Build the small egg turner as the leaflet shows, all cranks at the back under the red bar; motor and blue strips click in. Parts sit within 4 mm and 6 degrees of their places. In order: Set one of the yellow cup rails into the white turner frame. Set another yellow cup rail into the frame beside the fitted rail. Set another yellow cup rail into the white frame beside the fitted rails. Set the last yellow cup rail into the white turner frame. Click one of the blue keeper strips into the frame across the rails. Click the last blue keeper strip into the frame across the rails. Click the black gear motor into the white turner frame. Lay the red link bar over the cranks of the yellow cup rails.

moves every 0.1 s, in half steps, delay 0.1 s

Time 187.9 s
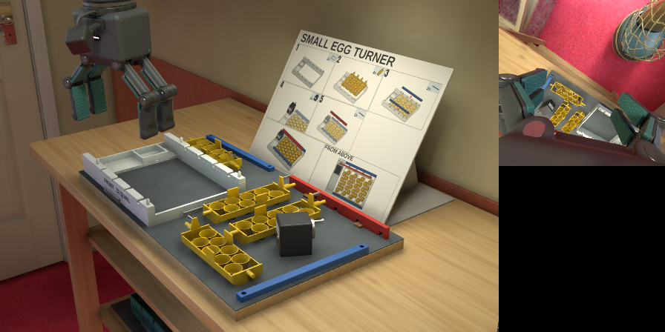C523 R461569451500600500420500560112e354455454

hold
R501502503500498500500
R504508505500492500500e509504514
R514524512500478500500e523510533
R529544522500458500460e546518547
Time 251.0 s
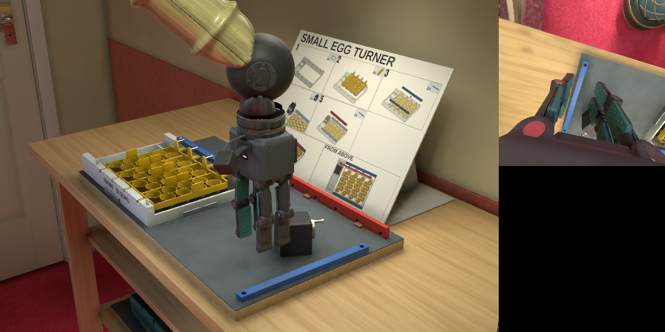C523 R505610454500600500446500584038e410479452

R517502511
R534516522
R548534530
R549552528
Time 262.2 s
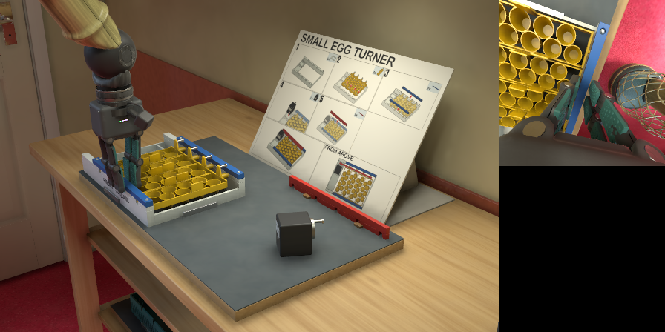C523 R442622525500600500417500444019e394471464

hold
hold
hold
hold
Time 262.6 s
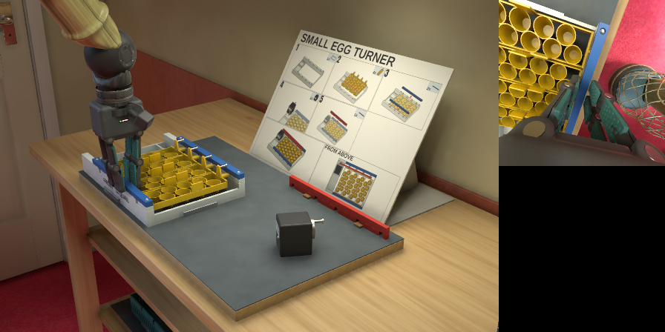C523 R442622525500600500417500444019e394471464

hold
hold
hold
hold
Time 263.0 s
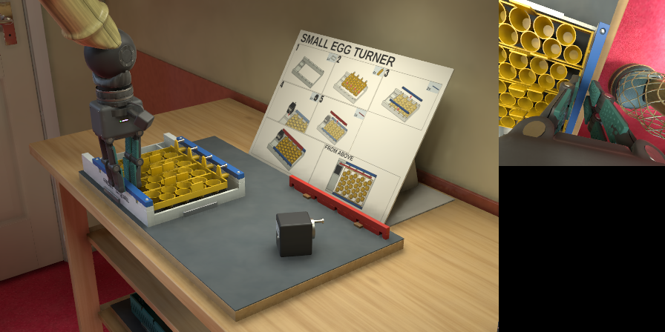C523 R442622525500600500417500444019e394471464

hold
hold
hold
hold
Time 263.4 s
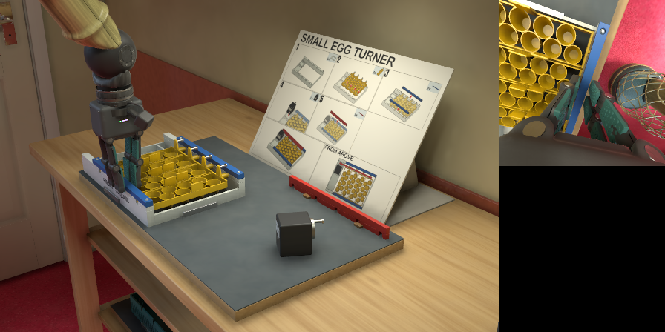C523 R442622525500600500417500444019e394471464

hold
hold
hold
hold
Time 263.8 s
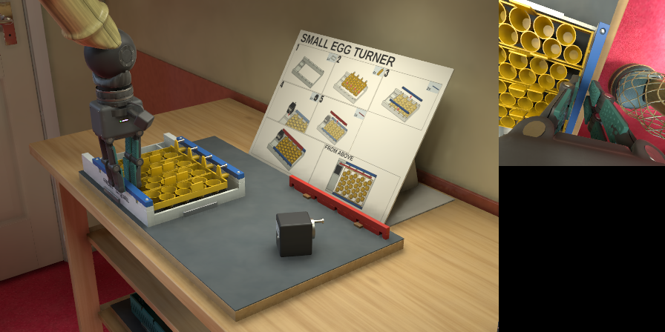C523 R442622525500600500417500444019e394471464

hold
hold
hold
hold
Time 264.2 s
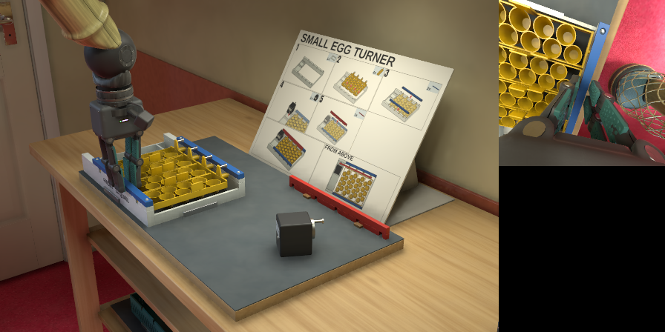C523 R442622525500600500417500444019e394471464

hold
hold
hold
hold
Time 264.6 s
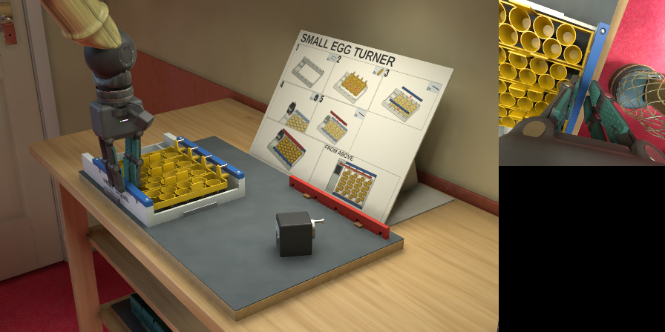C523 R442622525500600500417500444019e394471464

hold
hold
hold
hold
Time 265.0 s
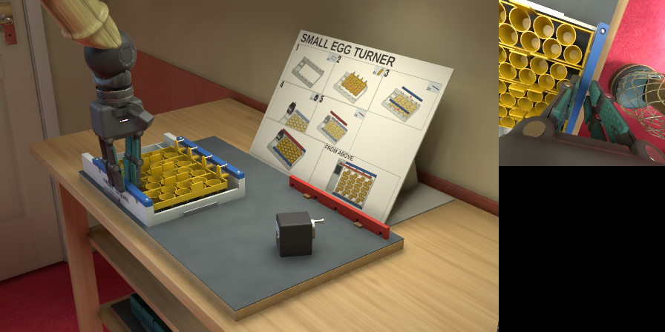C523 R442622525500600500417500444019e394471464

hold
hold
hold
hold
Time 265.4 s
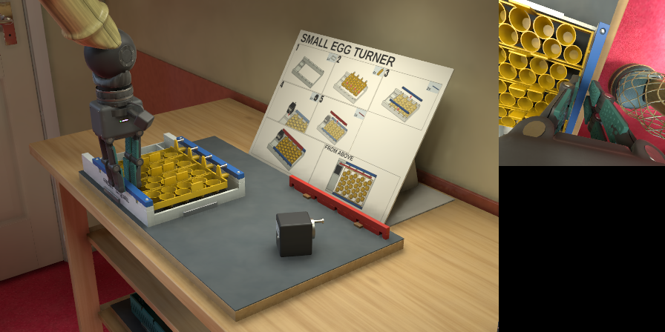C523 R442622525500600500417500444019e394471464

hold
hold
hold
R500492500
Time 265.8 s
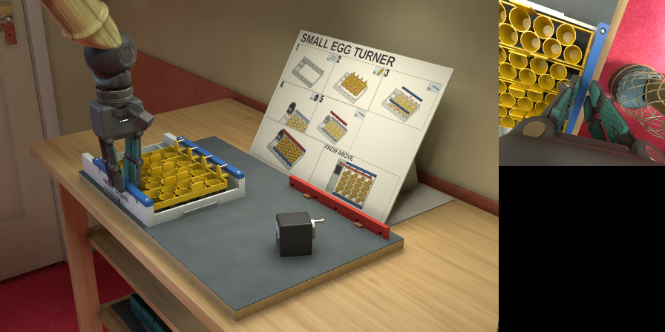C523 R442622525500600500417500444019e394471464

R500482500
R501468498500498500500
R510460494500496500540
R530468482500488500540
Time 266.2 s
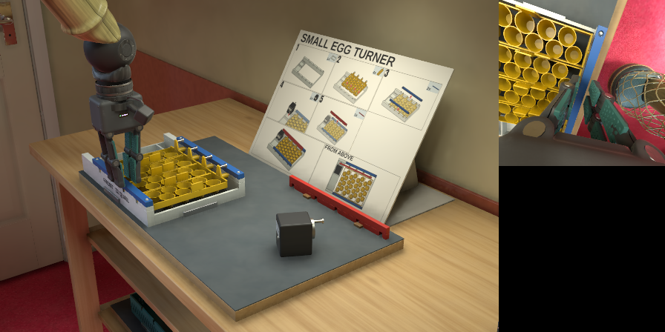C523 R442618525500600500417500444019e393470462

R553484469499478502540
R578496455499468502523
R597500445500460500500
R605502438500458500500
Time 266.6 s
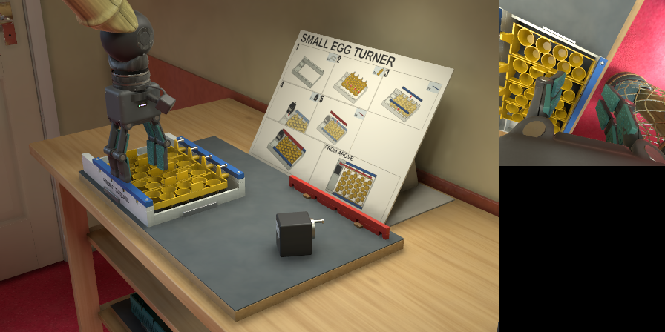C523 R454613518499600500427499431066e400472451

R605502438500456500500
R606502436500456500500
R606502436499456497500
R607500439499456497500
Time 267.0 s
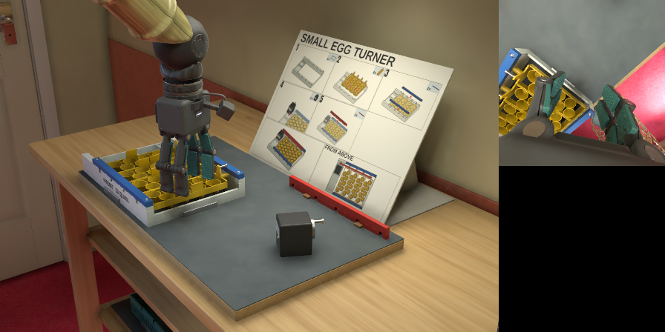C523 R477614504498600500453499411065e415482432

R606498440498456499500
R605500438500456500500
R604502440501458498500
R588500449499464497500
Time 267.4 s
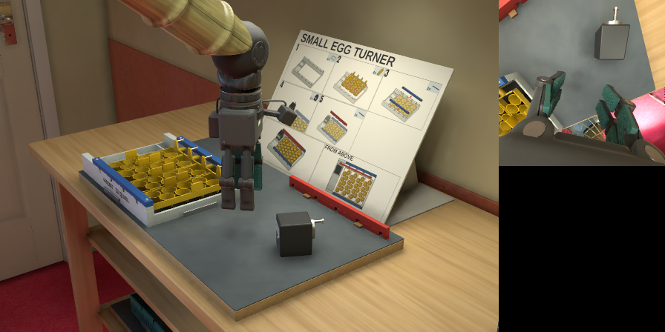C523 R500614490498600500485500401065e427495417

R568498461499470497500
R541498478499482497500
R518496491498492499500
R504494500
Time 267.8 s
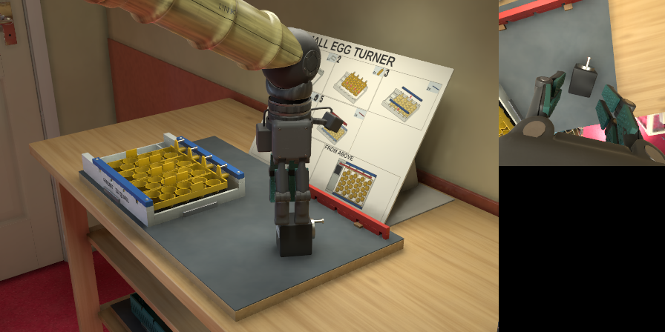C523 R516614481499600500507500400065e434504410

R496496503
hold
R496498503501500498500
hold
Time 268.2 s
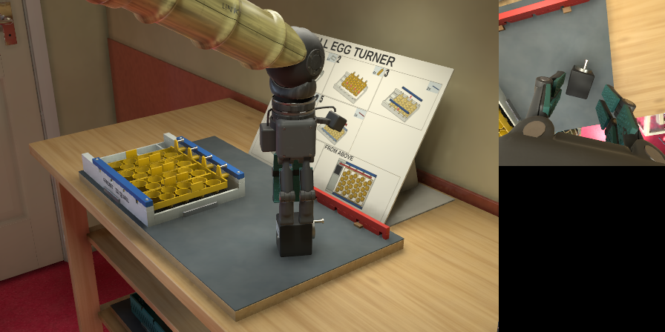C523 R517614481499600499508499400065e434504410

hold
hold
hold
R497498501
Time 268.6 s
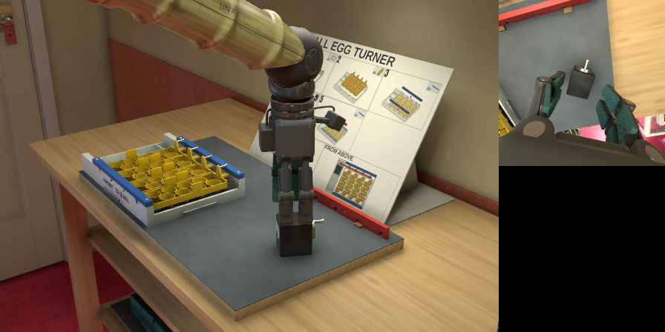C523 R517614481499600500508500400065e434504410

R497498501
R497498501
hold
hold
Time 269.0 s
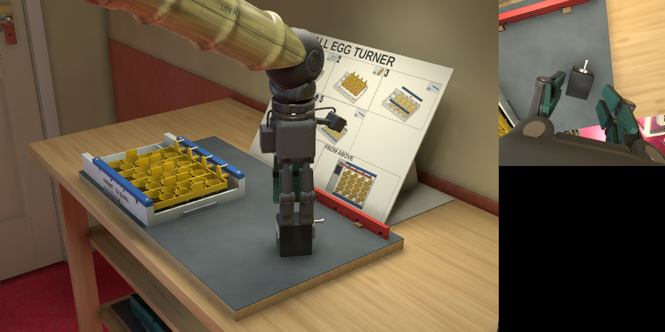C523 R517614481499600500508500400065e434504410

hold
hold
hold
hold
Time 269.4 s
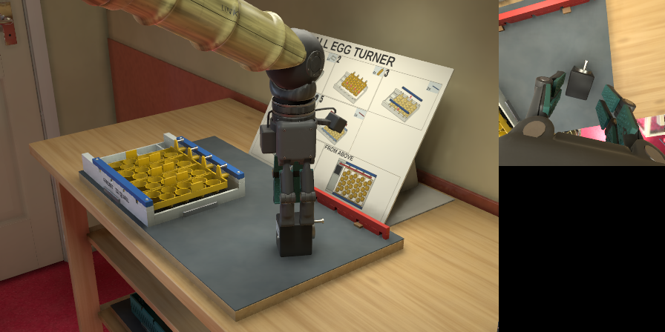C523 R517614480499600500508500400065e434505410

hold
hold
R497496501
hold
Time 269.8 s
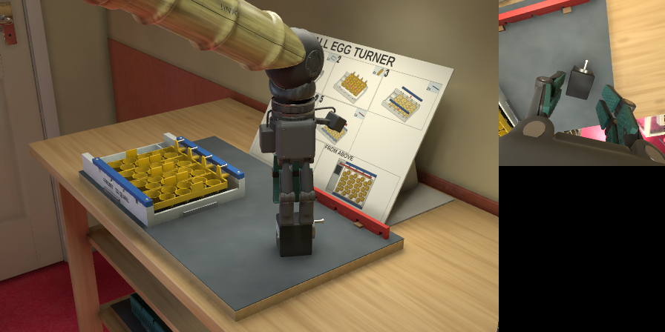C523 R517614480499600500508500400065e434505410

R496496503
hold
hold
hold
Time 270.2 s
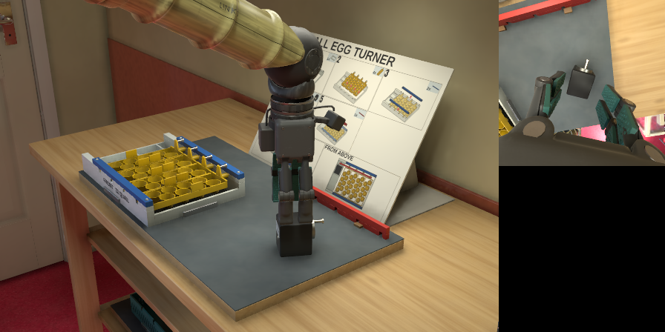C523 R517614481499600500508500400065e434504410

R500504504500498500489
R501510507500496500500
R502520505
R501524503
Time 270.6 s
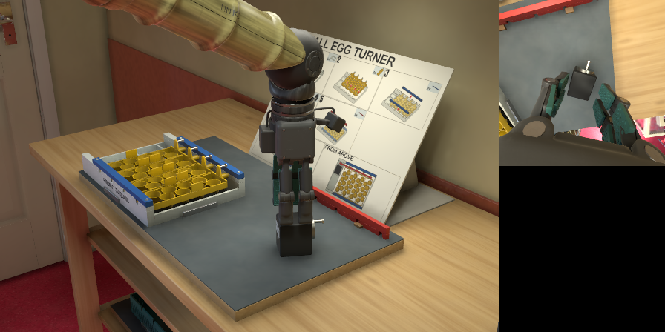C523 R517615481499600500510500400054e435505411

R499524502
R497518501
R497510501
R497504501
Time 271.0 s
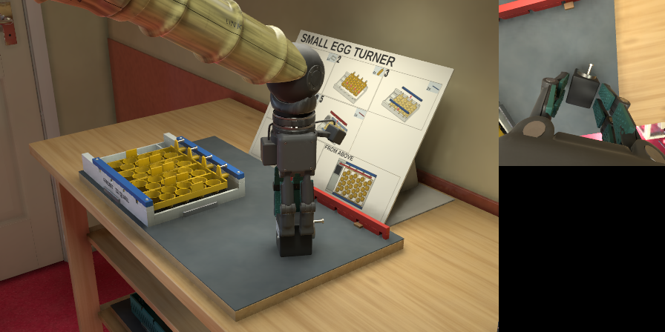C523 R517620482499600500510500401055e436507412

hold
hold
R500498500500500500479
hold
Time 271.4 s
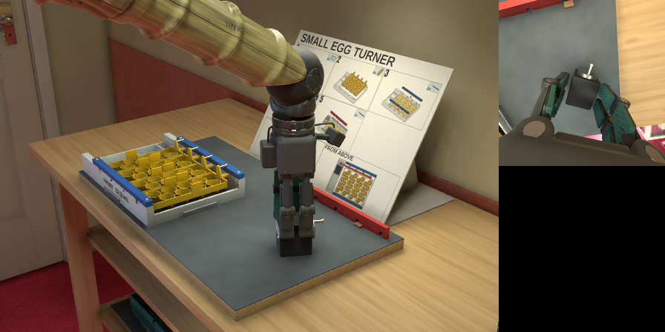C523 R517621482499600500510500401055e437507412

hold
hold
hold
hold
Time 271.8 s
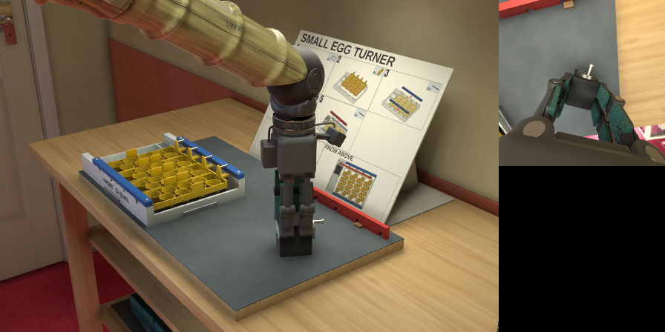C523 R517621482499600500510500401043e437507412

hold
R497492501
R497482501
R495460506
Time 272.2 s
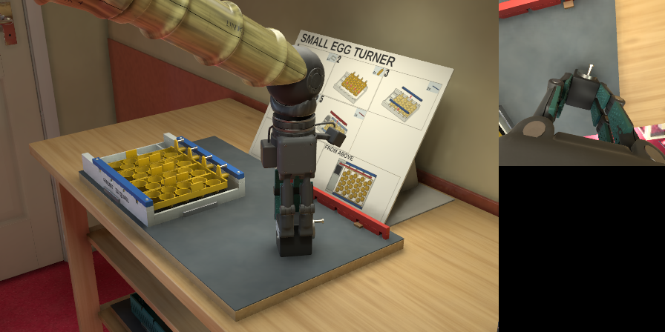C523 R517621482499600500510500401043e437507412

R488440514500498500500
R472430535500494500500
R458436559498492499500
R441458582498490499500
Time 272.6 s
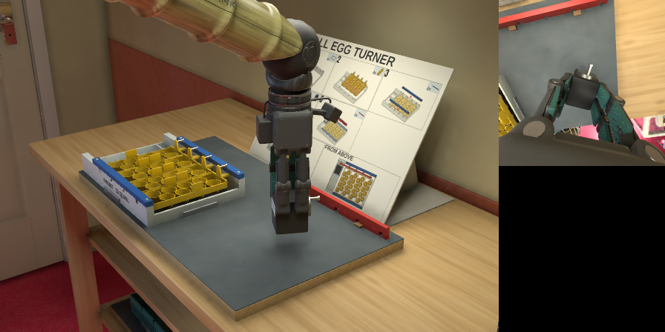C523 R515610485499600500512501401043e433502412

R427478600500486500500
R423490604500486500500
R424496602502486501500
R425500603502484501500
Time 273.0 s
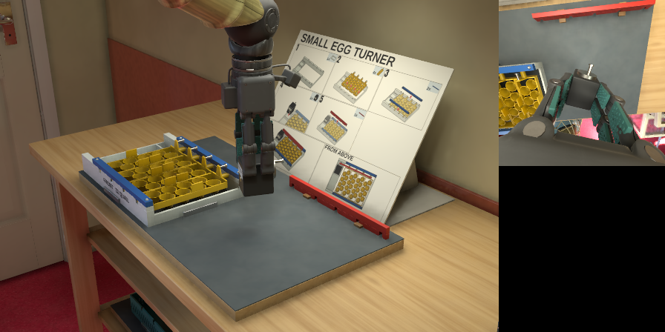C523 R500604506500600499521499402043e429495423

R425500603502484501500
R422498606502486501500
R422496606502486501500
R423496604500486500500
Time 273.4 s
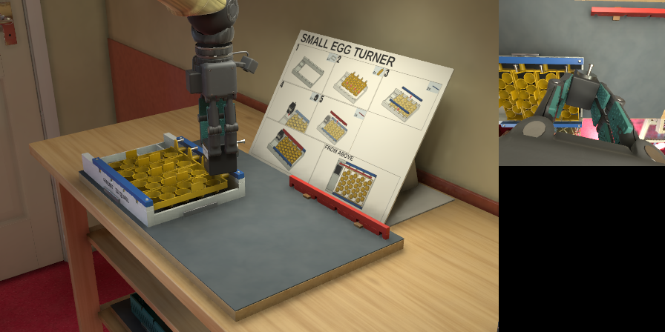C523 R484604528500600499532500405043e426492438

R425500603500486500500
R425500605502486501500
R425498605502484501500
R425498605502484501500
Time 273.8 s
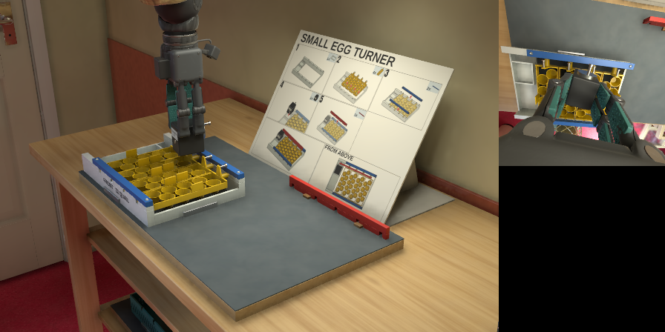C523 R467604551500600499543499410043e423490455

R425500603502486501500
R434506592502488501500
R445514575503490499500
R463532548503494499500
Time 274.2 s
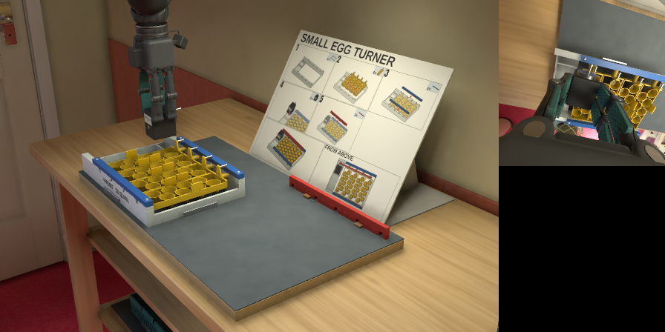C523 R451605573499600499552499415043e418492472

R482544526502496501500
R494540511
R501524503
hold
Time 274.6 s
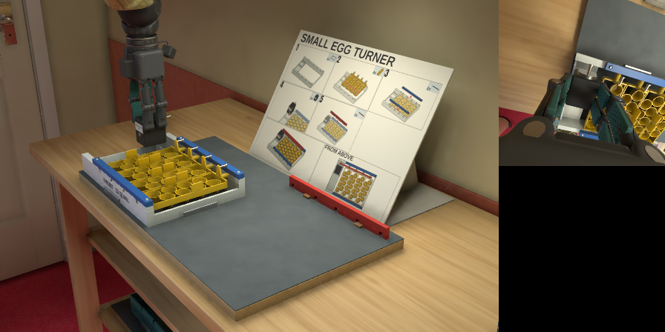C523 R446613581499600499555500417043e418495480

hold
R498498499
hold
hold
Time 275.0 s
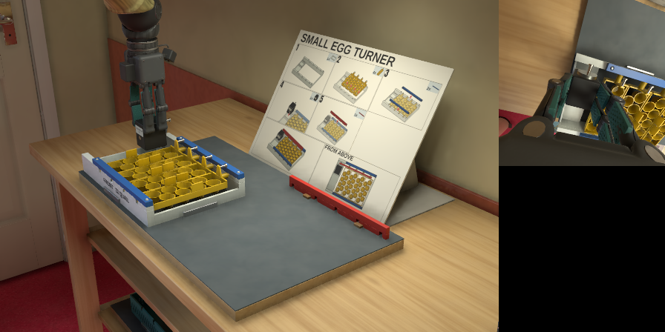C523 R446614581499600500555500417043e418496480

hold
hold
hold
hold
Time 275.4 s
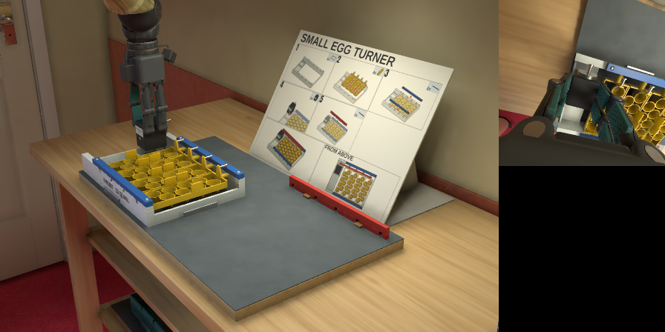C523 R446614581499600500555500417043e418496480

hold
hold
R496500498
R494502495
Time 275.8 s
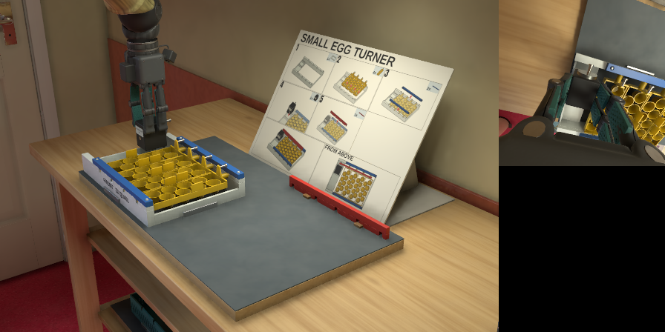C523 R446614581499600500555500417043e418496480

R490502493
R490502493500498500500
R496506495
R498508499
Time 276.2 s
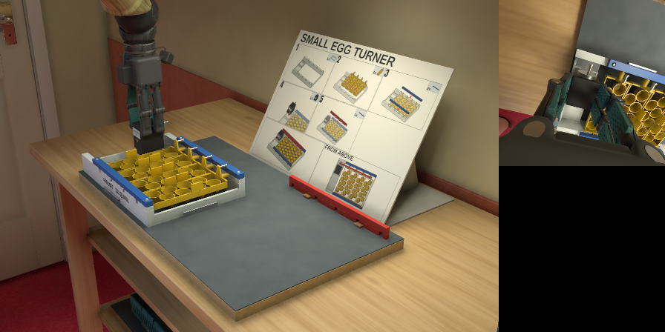C523 R444615579499600500556500417043e418495479

R500510500
R500510500
R500510500
R500510500
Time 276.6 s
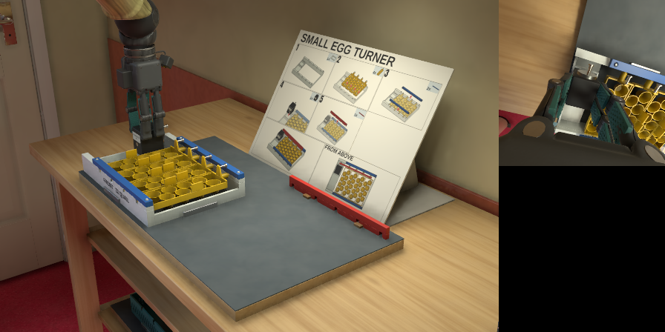C523 R444617579499600500556500417043e419496480

R498510499
R498510499
R497508501
R499512502
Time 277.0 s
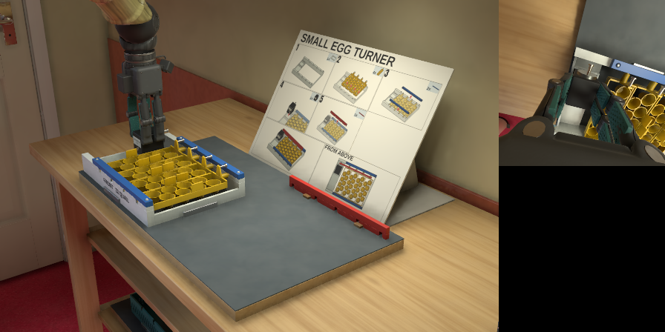C523 R445620579499600500556500417043e419497481

R499518502500500500500
R500522500
R500526500
R498530499
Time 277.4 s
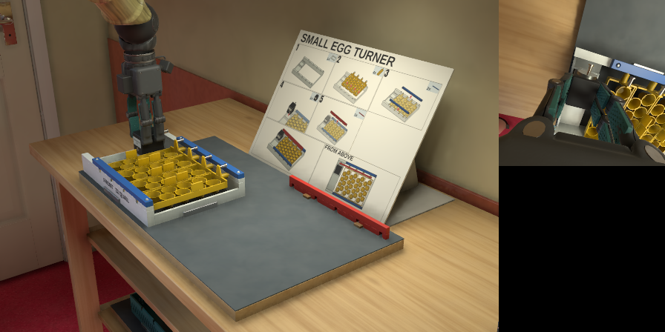C523 R445620579499600500556500417043e419497481

hold
R499502502
hold
hold
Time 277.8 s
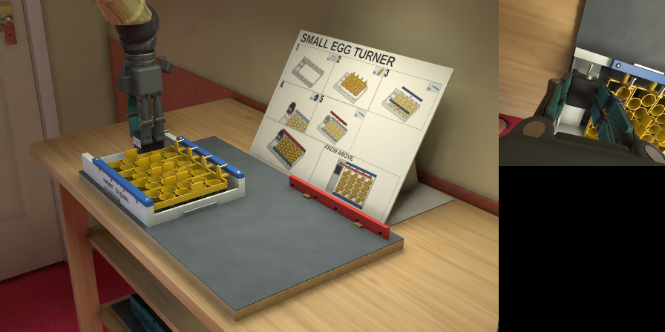C523 R445620579499600499556500417043e419497481

hold
hold
hold
R497496501
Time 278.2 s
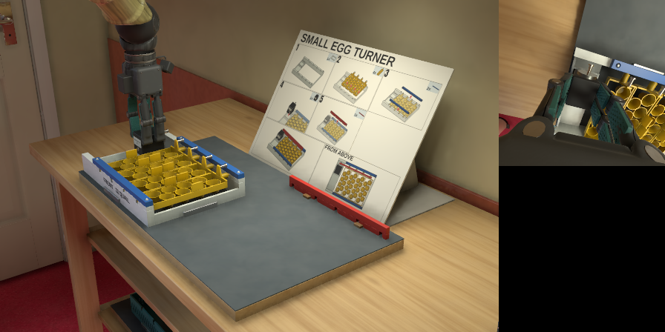C523 R445620579499600500556500417043e419497481

R497492501501500498500
hold
hold
hold
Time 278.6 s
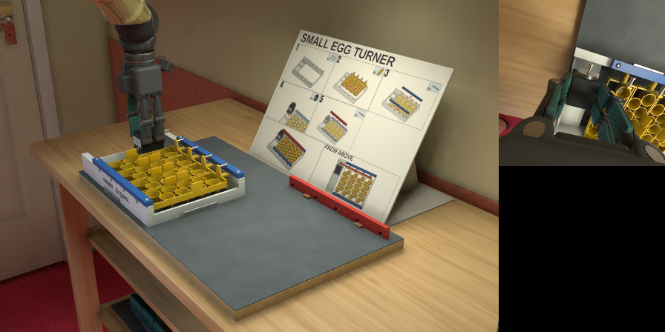C523 R445620579500600500556500417043e419496481

hold
R498498499
R498500499501500498510
R498500499501500498505
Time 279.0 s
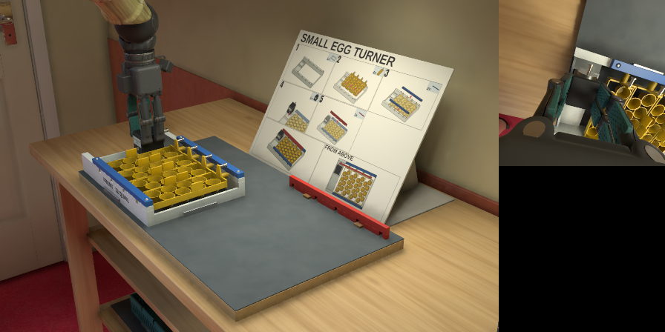C523 R445620579500600500556500417043e419496481

R498500499
R500502500
hold
hold
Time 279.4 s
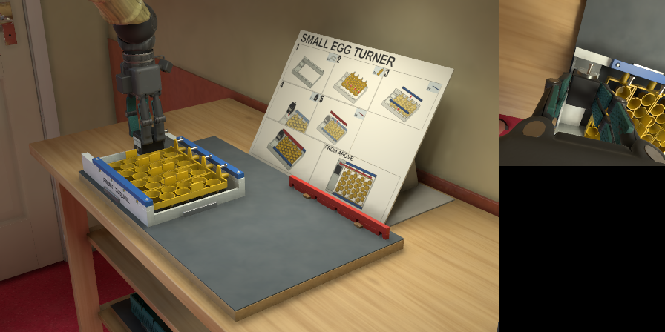C523 R444620579500600500556500417048e418496481

hold
hold
hold
R500500500
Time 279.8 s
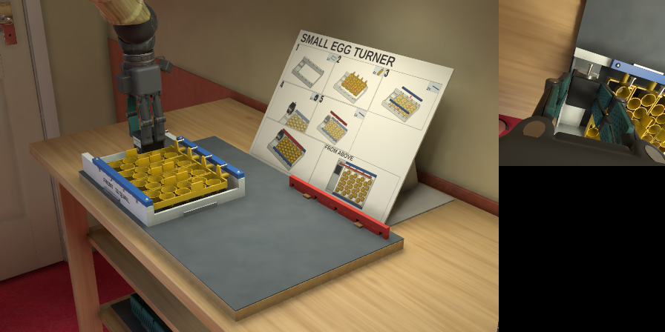C523 R445620579500600500556500417048e418496481

hold
hold
hold
hold
